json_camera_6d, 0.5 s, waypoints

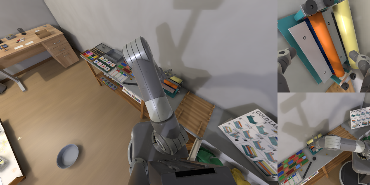R 252 -139 993, 40 7 91, 79 -53 -31, 122, tips 0 -75 176, 30 124 157, 0 70 178, -30 122 159. Base. Camera 898, 0 -54 -84
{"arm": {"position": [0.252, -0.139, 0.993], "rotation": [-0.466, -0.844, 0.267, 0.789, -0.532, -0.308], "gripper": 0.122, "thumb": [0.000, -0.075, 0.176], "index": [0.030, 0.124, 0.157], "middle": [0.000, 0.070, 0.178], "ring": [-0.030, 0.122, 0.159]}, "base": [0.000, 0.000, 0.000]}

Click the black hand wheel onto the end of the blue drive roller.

{"arm": {"position": [0.157, -0.112, 1.005], "rotation": [0.067, -0.998, 0.020, 0.871, 0.049, -0.490], "gripper": 0.086, "thumb": [0.000, -0.061, 0.175], "index": [0.030, 0.125, 0.157], "middle": [0.000, 0.047, 0.178], "ring": [-0.030, 0.125, 0.157]}, "base": [0.000, 0.000, 0.000]}
